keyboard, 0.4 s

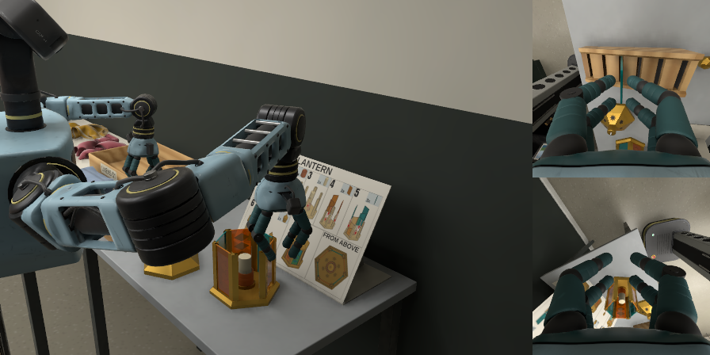R 26 433 801, 0 100 0, -97 0 -25, 22, tips 18 -19 131, 19 20 131, -19 19 131, -19 -19 131. L -362 542 1401, -8 99 -7, 76 11 64, 14, tips 18 15 130, 19 -15 131, -19 -15 131, -19 15 131. Base. Camera 704, 0 35 94, 100 -1 0

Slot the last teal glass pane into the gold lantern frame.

R> x1 L> a1 f7 s1
